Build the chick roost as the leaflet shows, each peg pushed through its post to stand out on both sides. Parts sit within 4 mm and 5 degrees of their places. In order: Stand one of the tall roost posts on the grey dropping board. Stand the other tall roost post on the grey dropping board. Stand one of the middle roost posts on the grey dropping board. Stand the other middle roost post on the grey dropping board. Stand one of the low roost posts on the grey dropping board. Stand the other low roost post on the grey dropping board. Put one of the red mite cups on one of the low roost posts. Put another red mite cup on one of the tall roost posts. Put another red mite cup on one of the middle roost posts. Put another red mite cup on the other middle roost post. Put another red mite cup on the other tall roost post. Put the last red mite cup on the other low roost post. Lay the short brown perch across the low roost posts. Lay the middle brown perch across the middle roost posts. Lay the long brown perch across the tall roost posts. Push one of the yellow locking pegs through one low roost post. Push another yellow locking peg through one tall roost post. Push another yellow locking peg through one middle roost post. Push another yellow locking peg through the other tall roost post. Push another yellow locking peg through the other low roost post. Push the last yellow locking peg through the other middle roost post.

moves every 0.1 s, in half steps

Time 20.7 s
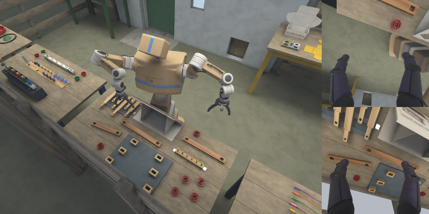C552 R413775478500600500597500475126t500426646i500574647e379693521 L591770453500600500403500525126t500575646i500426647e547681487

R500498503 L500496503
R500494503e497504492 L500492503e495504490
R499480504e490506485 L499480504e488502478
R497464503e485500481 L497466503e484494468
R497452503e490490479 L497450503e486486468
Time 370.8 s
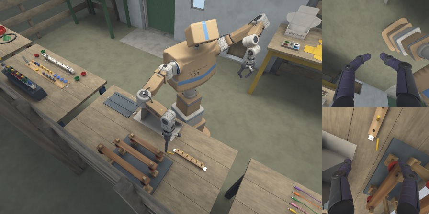C552 R497795406499600500478500402125t500429648i500571648e460712441 L648747520505600500400505497020t500519646i500482647e665666571

Rt500495498
Rt500499499
R511502500503498500500t500512500i500488500
R530508492504496501500t500513500e539494479
R549520486507492501500t500512500i500490499e571492471
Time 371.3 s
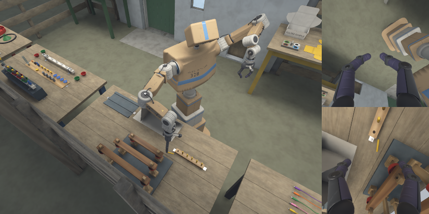C552 R499796406499600502479502402113t500435646i500564648e464712440 L648747520505600500400505497020t500519646i500482647e665666570

R565532481507490501500t500508500i500491499e591498468
R567546481508488500500t500506500i500490499e597512471
R563556486508490500500t500505500i500489500
R549558492506492500500t500505500i500488500
R535544498t500507500i500487496
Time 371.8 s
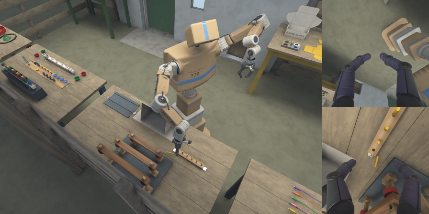C552 R515809401498600510487509401088t500445646i500550647e486715433 L648747520505600500400505497020t500519646i500482647e665666571

R521528501501498499500t500507500i500488492
Rt500508500i500486485
Rt500508497i500489488
Rt500508494i500490492
Rt500508491i500490497
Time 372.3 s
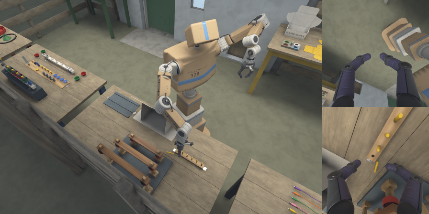C552 R517813401498599511488510401055t500458644i500530632e490718432 L648747520505600500400505497020t500519646i500482647e665666571

Rt500511488i500488499
Rt500511490i500495500
R500496503t500509493i500495500
Rt500506497
Rt500505499
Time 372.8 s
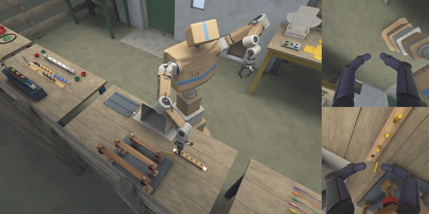C552 R517813400498599510488510401030t500472630i500519631e490718432 L648747520505600500400505497020t500519646i500482647e665666571

Rt500505500
hold
Rt500504499i500496498
Rt500504500i500499500 B502501496
Rt500500499i500498500 B509505482
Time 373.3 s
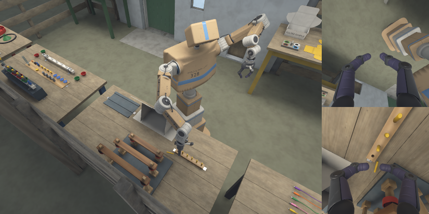C552 R517812400498599510488510401021t500479630i500517630e490718432 L648747520505600500400505498020t500519646i500482647e665666570

Rt500501499i500497499 B519509464
R503498500t500501500i500500499 B525512452
Rt500503501i500502501 B526513451
Rt500502501i500503501 B519510464
B510505482
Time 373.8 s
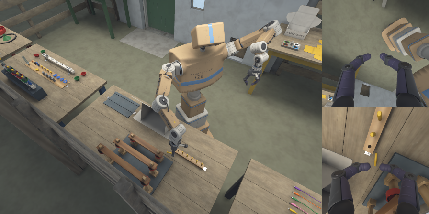C552 R508813399500599511474510404019t500481630i500517630e485718436 L654748499504600500401504512020t500519646i500482647e677666547

R493494510
hold
hold
hold
hold
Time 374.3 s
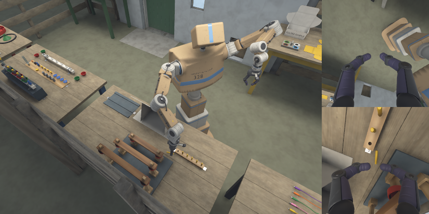C552 R506812400500599510474510404020t500481630i500518630e484718436 L653747499505600499401505513020t500519646i500482647e678666546

hold
hold
hold
hold
hold
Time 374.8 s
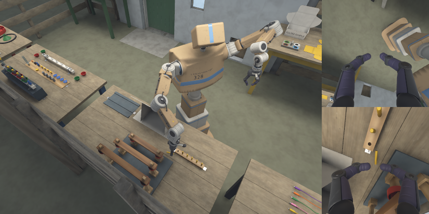C552 R506812400500599510474510404020t500481630i500518630e484718436 L653747499505600499401505512020t500519646i500482647e678666546

R502506507497502500500
R500518511494504497500
R499538513494504497500
R496550510497502497500
R497548506497502497500
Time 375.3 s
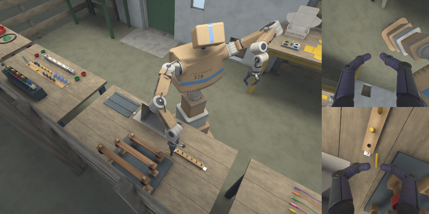C552 R506820402501600508472508404020t500481630i500518630e482722437 L653747499505600499401505512020t500519646i500482647e678666546

R500532503
R500514503
R502502504
hold
hold
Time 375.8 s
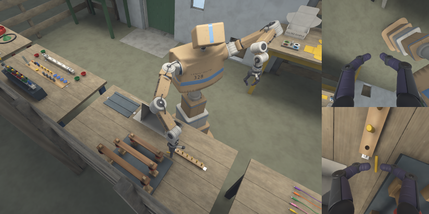C552 R506825402502600507471507405020t500481630i500518630e482725437 L653747499505600499401505512020t500519646i500482647e678666546

R500474503
R500460503499502501500
R500484503
R499520504
R499526504
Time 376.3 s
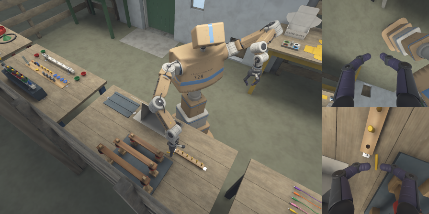C552 R506823402502600506470506405020t500481630i500518630e481724437 L653747499505600499401505512020t500519646i500482647e678666546

hold
hold
hold
R502476504500498500500
R503462503500494500500
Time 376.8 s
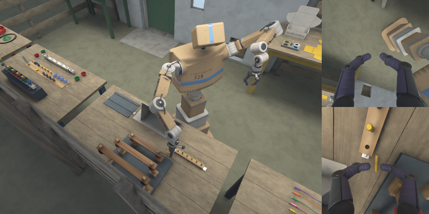C552 R506823402502600506471507405020t500481630i500518630e481725437 L653747499505600499401505512020t500519646i500482647e678666546

R502484504
R502520504
R500526506
R500510503500498500500
hold
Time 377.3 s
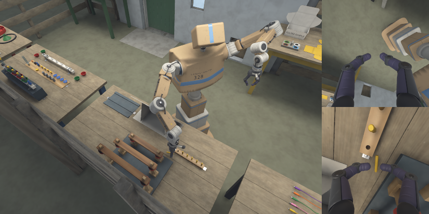C552 R506825402502600507473507404020t500481630i500518630e481726437 L653747499505600500401505512020t500519646i500482647e678666546

hold
R500514503
R500532503
R500538503
R500532503
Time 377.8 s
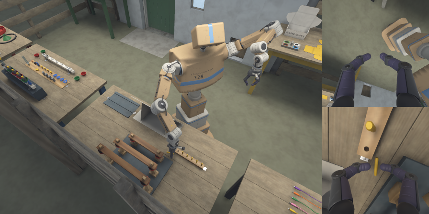C552 R506830402502600507474507404020t500481630i500518630e484729437 L653747499505600499401505512020t500519646i500482647e678666546

R500524503
R500516503
R500510503
R500506503
hold
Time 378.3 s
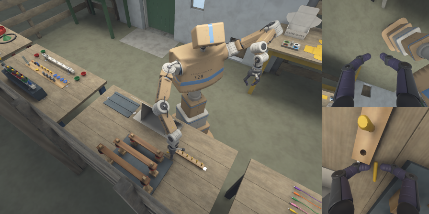C552 R506835402502600507474507404020t500481630i500518630e486733438 L653747499505600499401505512020t500519646i500482647e678666546

R500498503
hold
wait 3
R499498504
hold
R502500504
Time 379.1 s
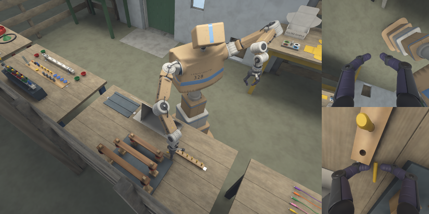C552 R506836402502600507474507404020t500481630i500518630e486733438 L653747499505600499401505512020t500519646i500482647e678666546

hold
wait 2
Rt500505500i500495500
hold
hold
Rt500503500i500496500
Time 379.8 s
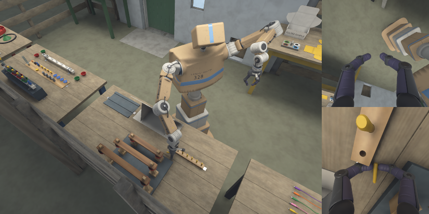C552 R506836402502600507474507404010t500487630i500513630e486733438 L653747499505600500401505512020t500519646i500482647e678666546

R499496504t500503500i500496500
Rt500503500i500496500
Rt500499500i500500501
Rt500500499i500498499
R500498503t500502498i500496497
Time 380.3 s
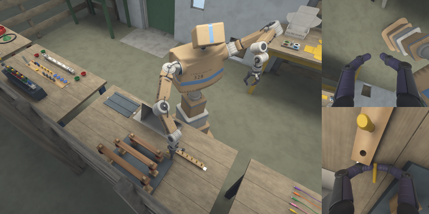C552 R506836402502600507474507404007t500488630i500511630e486733438 L653747499505600499401505512020t500519646i500482647e678666546

hold
R500498503t500503499i500496498
R500498503
R500500503
hold
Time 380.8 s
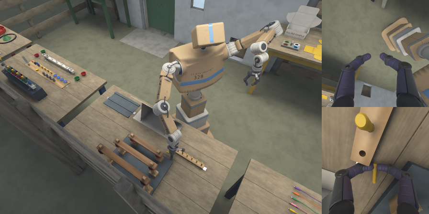C552 R506836402502600507474507404005t500489629i500510629e487733438 L653747499505600499401505512020t500519646i500482647e678666546

hold
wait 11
R500494503
R500490503
R499486504
R499482504
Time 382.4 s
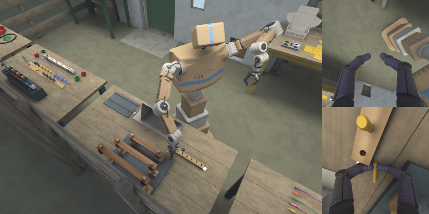C552 R506835402502600507474507404005t500489630i500510630e486733438 L653747499505600500401505512020t500519646i500482647e678666546

R500480503
R503478503
R502476504
R499472504
R499472504501502499500
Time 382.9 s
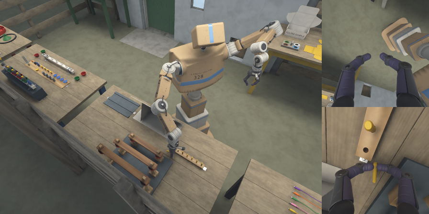C552 R506830402502600506474507404005t500489630i500510630e483729438 L653747499505600499401505512020t500519646i500482647e678666546

R500476503
R500486503
hold
hold
R499490504499490501500
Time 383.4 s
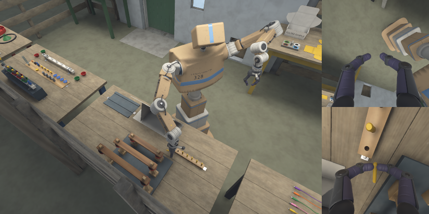C552 R506827402502600507473508404005t500489630i500510630e482728437 L653747499505600499401505512020t500519646i500482647e678666546

R497482506499480501500
R497474506497472503500
R496472507499468504500
R499472507499464504500
R503472506497464506500
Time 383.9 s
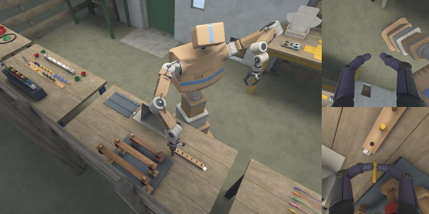C552 R505822402498600506497506400005t500489630i500510630e481724437 L653747499505600499401505512020t500519646i500482647e678666546

R504474504497464506500
R506474506497464506500
R506474506499464507500e515478495
R507474504497464509500e518476495
R507476504497464509500
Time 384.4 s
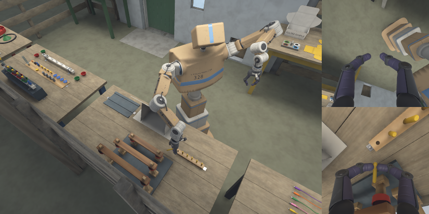C552 R506816403491600502528504404005t500489630i500510630e482718436 L653747499505600500401505512020t500519646i500482647e678666546

R506474506497464509500
R502474507500464508500
R500472506500464506500
R493468507502462504500
R486466509503464503500
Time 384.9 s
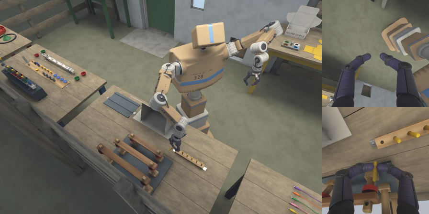C552 R507810403486599497557506418005t500489630i500510630e482713437 L653747499505600500401505512020t500519646i500482647e678666546

R472462512506464500500
R459456514508464497500
R444448516510468493500
R434448514511470488500
R444472507508480491500
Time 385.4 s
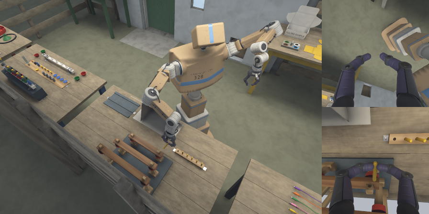C552 R495799406491600500579507440005t500489630i500510630e468707442 L653747499504600500401504512020t500519646i500482647e678666546

R463502498506490494500e485498507
R484514493
R496510493
R500504500499500501500
hold
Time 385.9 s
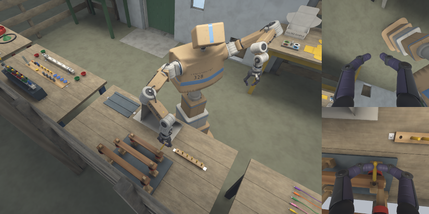C552 R490801405494600502582507444005t500489630i500510630e467707443 L653747499504600500401505512020t500519646i500482647e678666546

hold
hold
hold
R501498501499500501500
R500498500497500503500
